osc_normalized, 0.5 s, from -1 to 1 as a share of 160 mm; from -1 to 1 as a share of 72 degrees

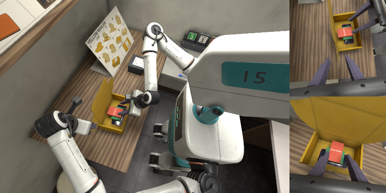R 427 -64 111, 59 -3 -81, 3 -100 6, 56. L 538 86 223, -4 -29 -96, -100 8 1, 50. Base. Camera 309 239 874, 0 -47 -88, -98 -16 9

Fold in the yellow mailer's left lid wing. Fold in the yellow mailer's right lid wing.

[0.066, -0.480, 0.502, -0.138, 0.154, 0.439, 0.21, 0.000, 0.000, 0.000, 0.000, 0.000, 0.000, 0.22, 0.000, 0.000, 0.000]
